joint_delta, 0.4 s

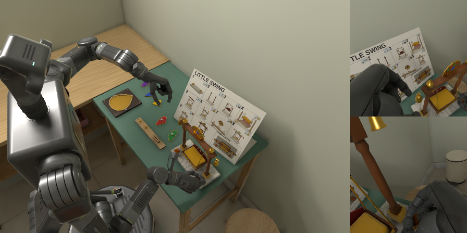R joints 3 17 -31 105 147 63 -56, 482 -163 48, 68 35 -65, 45 -89 0, 0, tips 18 39 106, 19 50 107, 6 44 69, -10 41 61, -21 40 55. L joints 65 56 -58 130 60 -65 81, 416 95 315, -1 -57 -82, -100 3 -1, 16, tips 15 -25 125, 15 -69 125, 6 -43 74, -10 -40 66, -22 -39 59. Torso joints 355. Base. Camera 180 -605 1110, 24 59 -77, 92 -38 0

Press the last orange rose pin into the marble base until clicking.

R499498499486496492507500t501512494i502490494m500500495r499502496l500501497 L501499500499501500499499t500500500i500500500m500500500l500500500 B500500500
